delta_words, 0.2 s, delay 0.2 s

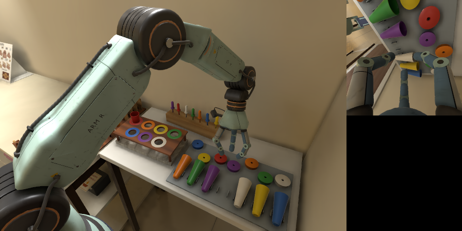R 171 515 470, -8 93 -36, 98 13 11, 46, tips 0 -31 147, 27 16 147, -27 16 146. Base. Camera 644, -3 60 80, 100 5 0

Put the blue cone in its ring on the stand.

R right 86 down 17 near 57 tipnear 8 cw 8 tipright 2t500500500i501500500m500500500 B500500500
